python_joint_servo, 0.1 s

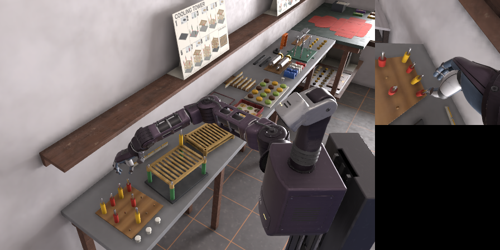R joints 75 60 -92 83 59 -45 45, 582 -342 138, 0 1 -100, 99 -13 0, 28, tips 13 19 105, 20 60 105, 5 60 105, -8 34 55, -18 33 50. Torso joints 745. Base. Camera 361 587 1090, -2 -79 -61, -100 3 1
arm.servo_j([1.317, 1.049, -1.609, 1.446, 1.021, -0.779, 0.783])
arm.gripper.move(0.028)
arm.move_thumb(0.013, 0.019, 0.105)
arm.move_index(0.020, 0.060, 0.105)
arm.move_middle(0.005, 0.060, 0.105)
arm.move_ring(-0.008, 0.034, 0.055)
arm.move_little(-0.018, 0.033, 0.050)
torso.move(0.745)
base.move(0.000, 0.000, 0.000)

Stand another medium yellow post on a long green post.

arm.servo_j([1.289, 0.931, -1.603, 1.326, 0.998, -0.761, 0.800])
arm.move_ring(-0.008, 0.033, 0.055)
arm.move_little(-0.017, 0.033, 0.049)
